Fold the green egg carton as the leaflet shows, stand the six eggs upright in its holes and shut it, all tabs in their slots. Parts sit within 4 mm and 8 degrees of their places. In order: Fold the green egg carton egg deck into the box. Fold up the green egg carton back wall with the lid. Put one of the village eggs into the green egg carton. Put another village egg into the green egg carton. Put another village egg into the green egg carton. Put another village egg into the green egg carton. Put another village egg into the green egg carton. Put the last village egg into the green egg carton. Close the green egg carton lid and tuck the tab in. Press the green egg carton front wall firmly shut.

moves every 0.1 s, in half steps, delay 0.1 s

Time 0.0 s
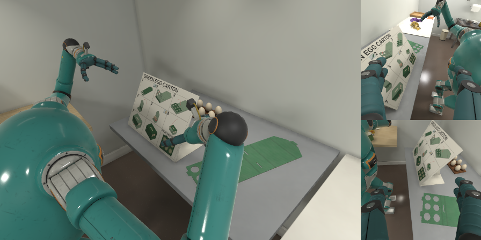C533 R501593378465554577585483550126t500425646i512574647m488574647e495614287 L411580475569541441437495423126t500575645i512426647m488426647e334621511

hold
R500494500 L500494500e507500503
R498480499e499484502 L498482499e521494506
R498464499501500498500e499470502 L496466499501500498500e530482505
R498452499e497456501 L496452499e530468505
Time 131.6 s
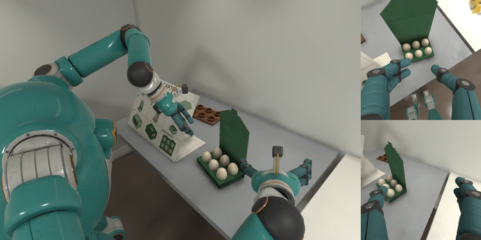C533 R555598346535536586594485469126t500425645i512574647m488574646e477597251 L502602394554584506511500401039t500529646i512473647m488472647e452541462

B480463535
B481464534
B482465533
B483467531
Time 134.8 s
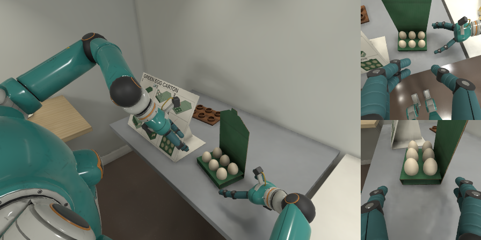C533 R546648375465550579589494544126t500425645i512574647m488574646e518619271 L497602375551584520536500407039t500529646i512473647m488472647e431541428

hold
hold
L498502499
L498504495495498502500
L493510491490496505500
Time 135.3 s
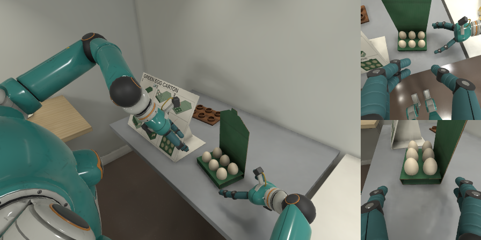C533 R546648375465550579590494544126t500425645i512574647m488574646e518619271 L496602375551584520536500407039t500529646i512473647m488472647e431541428

L490514486485496507500e499506504
L486518480479494511500e499504504
L484520475475490514500e500510504
L480522469470488516500e500514506
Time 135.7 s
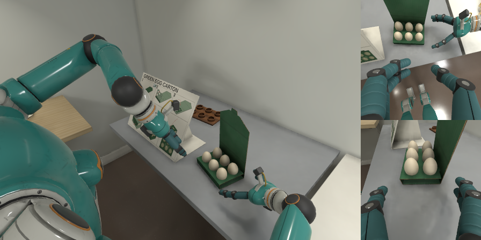C533 R546648375465550579590494544126t500425645i512574647m488574646e518619271 L494605371545589512540492409039t500529646i512473647m488472647e431543429

L476520461463486518500e496514509
L474520456458482520500e496520511
L472514449455480523500e498522510
L473506442451476526500e499522508
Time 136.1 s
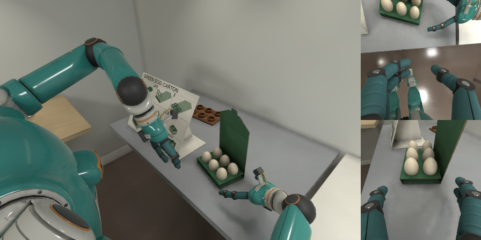C533 R546648375465550579590494544126t500425645i512574647m488574646e518619271 L489610362532595492552475418039t500529646i512473647m488472647e430546430

L474500439448472529500e498526512
L477486436443470532500e495526513
L482476435440466535500e492530514
L490464436436462538500e492532514
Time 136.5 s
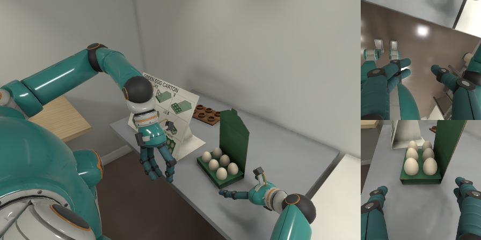C533 R546648375465550579590494544126t500425645i512574647m488574646e518619271 L482609348516590460574462444039t500529646i512473647m488472647e430551433

L499450442435458541500e492532514
L510442450433456547500e492538516
L524428460432454549500e491536514
L537422476431452553500e489538513
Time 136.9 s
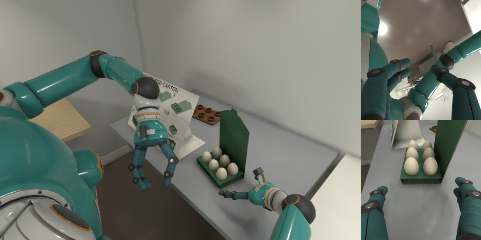C533 R546648375465550579590494544126t500425645i512574647m488574646e518619271 L482598334508565425596475489039t500529646i512473647m488472647e428558436

L552422494429450556500e488540515
L566424512428448558500e488540515
L576430531429448563500e486542514
L582434548429450563500e485538511
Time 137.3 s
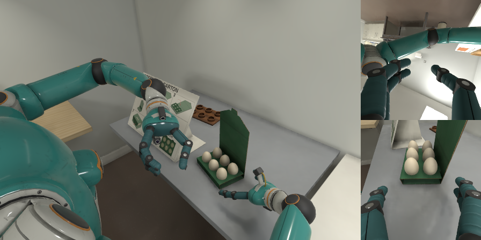C533 R546648375465550579590494544126t500425645i512574647m488574646e518619271 L493580332522525406593523528039t500529646i512473647m488472647e426566439

L583436562430452559500e486532510
L580442571432456553500e486528508
L576448581436460550500e488524508
R500500500 L571460589438462551500e488520508
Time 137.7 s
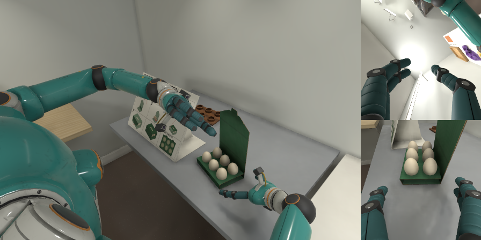C533 R546648375465550579590494544126t500425645i512574647m488574646e518619271 L512565345551494414558576530039t500529646i512473647m488472647e423572441

L566478591439464554500e488520508
L557492590440466552500
L549508589441470553500
L540520586443474553500e487516506
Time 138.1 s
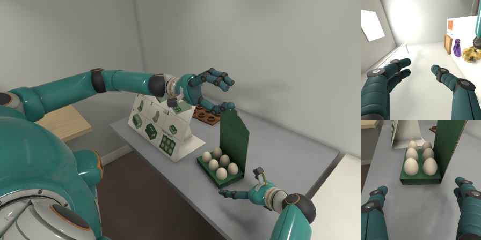C533 R546648375465550579590494544126t500425645i512574647m488574646e518619271 L528559365577486437516599498039t500529646i512473647m488472647e420576442

L530530578446476552500e488522504
L523546573444478556500e488524504
L513546561448482553500e490518505
L505544549452486548500e490514505
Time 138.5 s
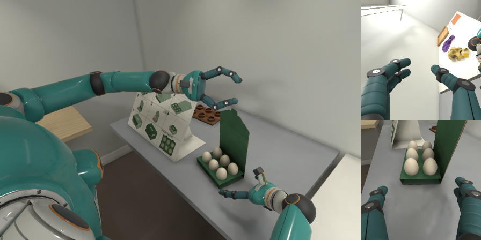C533 R546648375465550579590494544126t500425645i512574647m488574646e518619271 L535566383590499456480589458039t500529646i512473647m488472647e418578444

L498546540455488545500e490512505
L493544529458490542500e492510503
L488540521461494541500e492510503
L484536513464496538500e493508502
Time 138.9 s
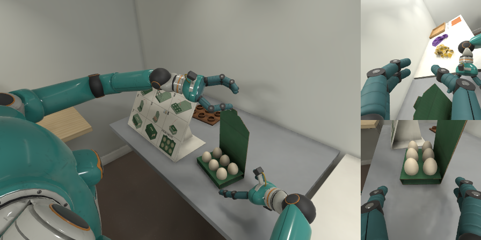C533 R546648375465550579590494544126t500425645i512574647m488574646e518619271 L535576392591517461459557429039t500529646i512473647m488472647e415581445

L484530509468496533500e493506502
L483526504471498530500e495506502
L482524502475500527500
L483518500479500522500
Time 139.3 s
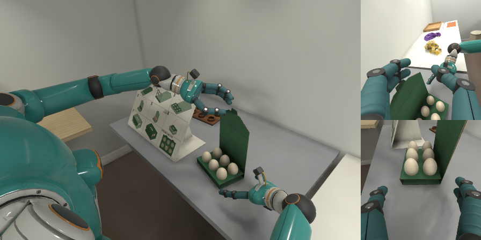C533 R546648375465550579590494544126t500425645i512574647m488574646e518619271 L532584394585530457449526418039t500529646i512473647m488472647e414583445

L485512499482502519500
L488510498485502516500
L490506498489500511500
L494504500493500506500
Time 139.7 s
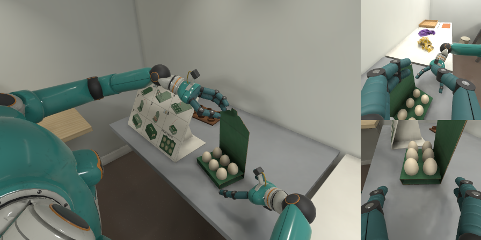C533 R546648375465550579590494544126t500425645i512574647m488574646e518619271 L528587394580536452446506416039t500529646i512473647m488472647e413584446

L498502499497500503500
hold
L500500500
hold
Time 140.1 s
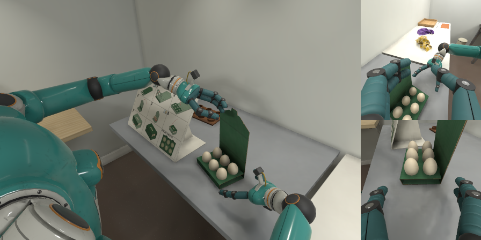C533 R546648375465550579590494544126t500425645i512574647m488574646e518619271 L527588394578537451446501416039t500529646i512473647m488472647e413584446

hold
R494508515
R486518531
R484522537
R485522535
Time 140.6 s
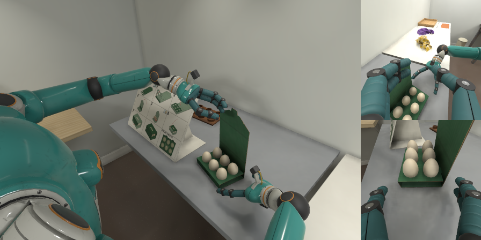C533 R545650378465550579590494544126t500425645i512574647m488574646e518620274 L527588394578537451446501416039t500529646i512473647m488472647e413584446

R485520535
R485518533
R492512521
hold
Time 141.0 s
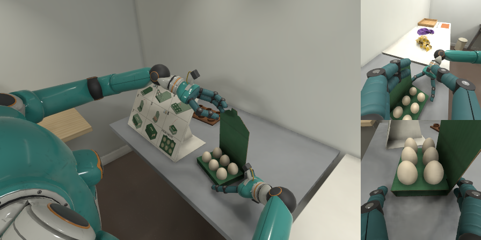C533 R541654387464550579590494544126t500425645i512574647m488574646e517622280 L527588394578537451446501416039t500529646i512473647m488472647e413584446

hold
hold
Rt500506500i500495500m500494500 Lt500494500i500509500m500509500
Li500510500m500511500
Rt500505500i500496500m500495500 Lt500494500i500505500m500506500
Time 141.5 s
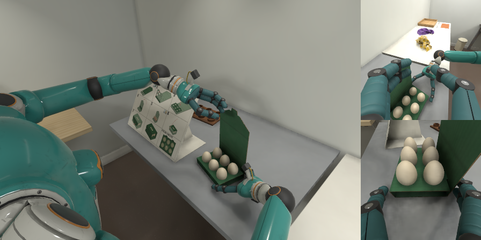C533 R541655387465550579590494544125t500428645i512571647m488570647e517623280 L527588394578537451446501416033t500526646i512476647m488476647e413584446

Rt500504500i500496500m500495500 Lt500494500i500505500m500505500
Rt500503500i500496500m500495500 Lt500498499i500502499m500502499
Rt500503500i500496500m500495500 Lt500493497i500506498m500507498
Rt500503500i500496500m500501500 Lt500497499i500502499m500503499
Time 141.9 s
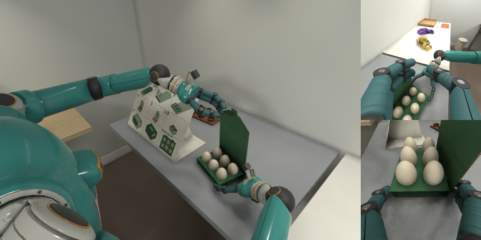C533 R541655387465550579590494544114t500433645i512565647m488564647e517623280 L527588394578537451446501416021t500520645i512482646m488482647e413584446

Rt500498500i500496500m500501500 Lt500492498i500505499m500505499
Rt500503501i500498500m500496501 Lt500489497i500508498m500508498
Rt500510503i500493502m500489502 Lt500502501i500498501m500498501
Rt500519503i500489502m500485502
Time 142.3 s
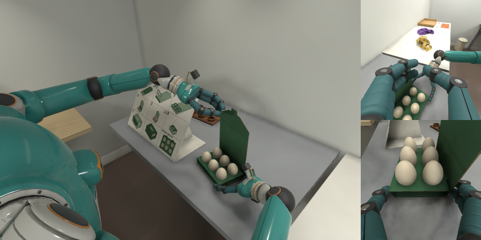C533 R541655387465550579590494544113t500433645i512564647m488563647e517623280 L527588394578537451446501416005t500510642i512489645m488489645e413584446

Rt500519503i500487503m500486502 Lm500494502
R500500494500496500500i500486502m500485501
R505500481500488500500t500518502 Lt500501501
R509500471500484500500 L505500504
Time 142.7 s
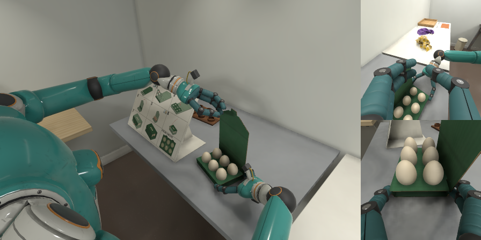C533 R541655386463550578589494546110t500435646i512563647m488562647e517623280 L527588394578537451446501416017t500518645i512483646m488484647e413584446

R510500468500484500500 L514502509
R510500468500484500500m500484502 L518502513
R510500468500482500500 L520502516
R510500469500482500500 L520502516500498500500
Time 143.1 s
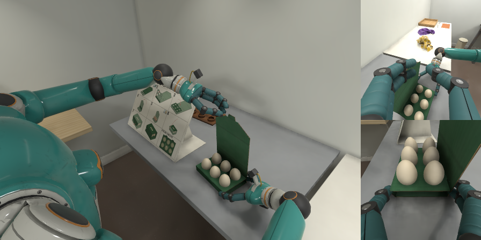C533 R543655379455550574583494555109t500437646i512563647m488563646e519620281 L530588396578537451446501416018t500518646i512483646m488484647e414585445

R508500469498482499500 L520502516
R505498476498486499500 L515502512
R502500488 L506502507
R501500498 L501500503
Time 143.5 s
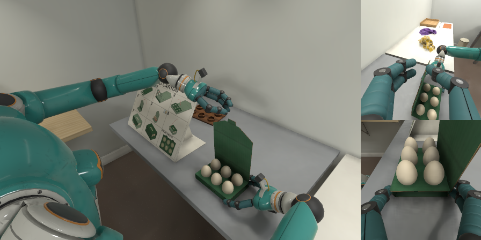C533 R545655373446550568576494565109t500437646i512562647m488563646e521617283 L534589399579537451447501415018t500518646i512483646m488484647e417585443

hold
hold
L500510494505514498500
L503522486508526495500
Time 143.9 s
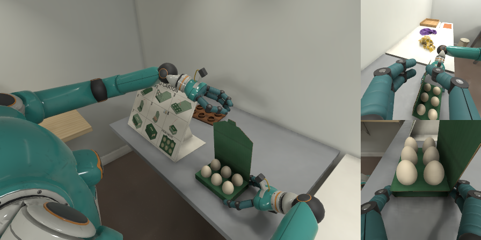C533 R545655373446550567575494565109t500437646i512562647m488563646e521617283 L534589399579537451447501415018t500518646i512483646m488484647e417585443

L506532483507526494500
L507534481504518495500
L508536484503510499500
L511534487
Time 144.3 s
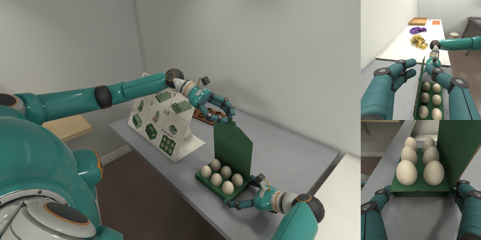C533 R545655373446550567575494565109t500437646i512562647m488563646e521617283 L535596395571537440433508426018t500518646i512483646m488483647e421591439

L507522492
hold
L500500500
hold
L500500500506502496500
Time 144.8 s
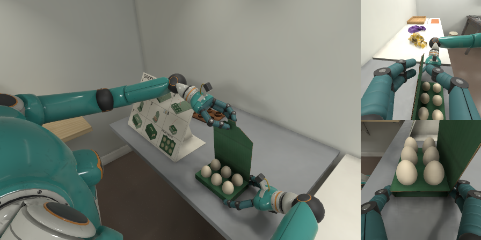C533 R545655373446550567575494565109t500437646i512562647m488563646e521617283 L536599394570537439432508427018t500518646i512483646m488483647e423593437

L500500500532516474500
L500500500560532450500e501506498
Rt500516502m500483502 L501502498572540440500
L500500500570538441500
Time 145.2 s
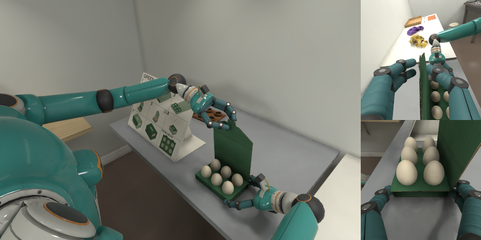C533 R545655373446550567575494565108t500437646i512562647m488563646e521617283 L536600394570538440429538441018t500518646i512483646m488483647e423594436

L499500502551528455500
L499502502535518470500
L498502499528514478500
L494502498525514480500
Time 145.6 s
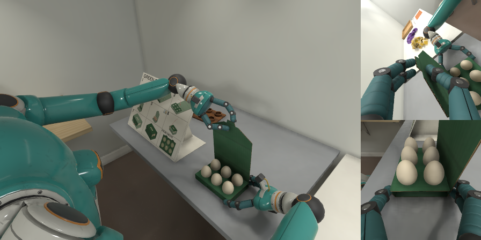C533 R545655373446550567575494565108t500437646i512562647m488562646e521617283 L536600394570537439441578479018t500518646i512482647m488483647e423596435

L494504498519512484500
L496508499515512489500i500502500
L499508497512512490500
L501508498513512488500i500504500e503500497
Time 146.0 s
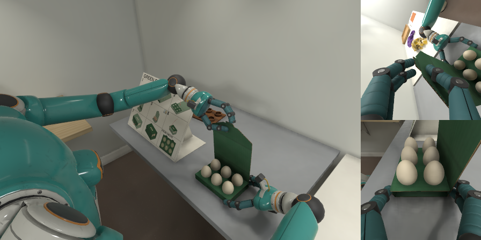C533 R545655373446550567575494565108t500437646i512562647m488562646e521617283 L535600394570537439450586495019t500518646i512481647m488483647e423597435

L501514498516516485500i500505499e504500495
L502518501519518484500i500506499
L502520501513512488500
L502522501507504494500i500507498
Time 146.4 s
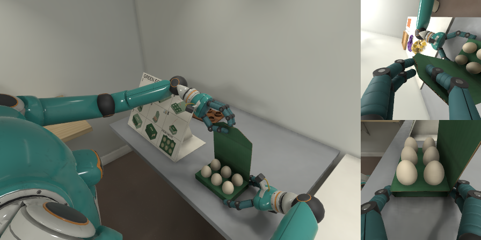C533 R545655373446550567575494565108t500437646i512562647m488562646e521617283 L535602393567537435460591510019t500518646i512480648m488483647e424598434

L502522501502496501500i500508498
L501520503499492504500i500508497
L501510503i500506498
Li500503499
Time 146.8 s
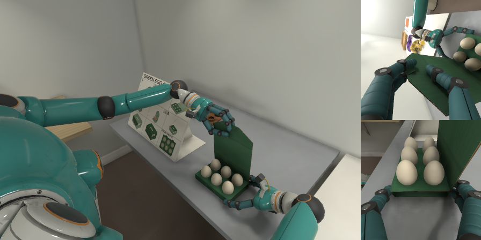C533 R545655373446550567575494566108t500437646i512562647m488562646e521617283 L535606393567537436463592515017t500518646i512485646m488482647e423600433

hold
Li500499500m500501499
hold
Li500498500
Li500498501
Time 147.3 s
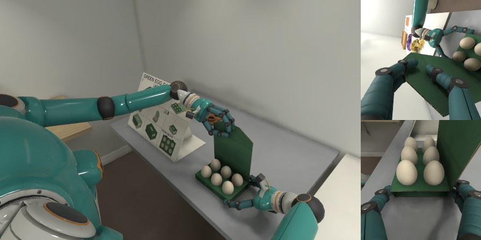C533 R545655373446550567575494565108t500437646i512562647m488562646e521617283 L535607394568537437463592514016t500518646i512487645m488482647e423600433

L502502501i500497501
Lm500502499
L500500500i500497501
Rt500515502m500482502 Li500497501m500502500
Lm500502500
Li500497501
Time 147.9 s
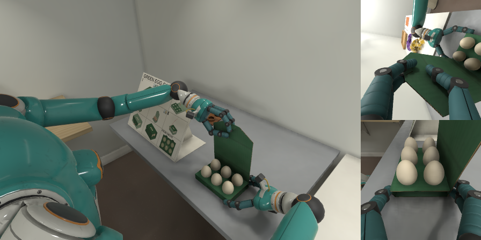C533 R545655373446550567575494565108t500437646i512562647m488562647e521617283 L536607394568537437463592514017t500518646i512485646m488482647e423600433

L500500500499494502500i500497501
L498500499497486503500i500497501
L496502500497480503500i500496501m500503499
L496502500497480501500
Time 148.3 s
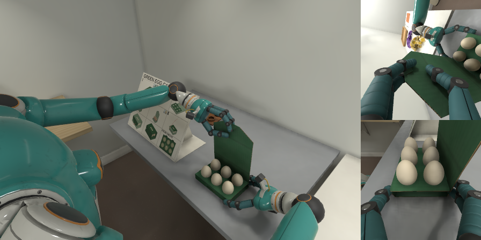C533 R545655373446550567575494565108t500436646i512562647m488562647e521617283 L536607394570538440461591511018t500518646i512484646m488482647e422601434

L494500500497476501500
L491498501497468503500
L492496499497466501500
L494496498498470499500
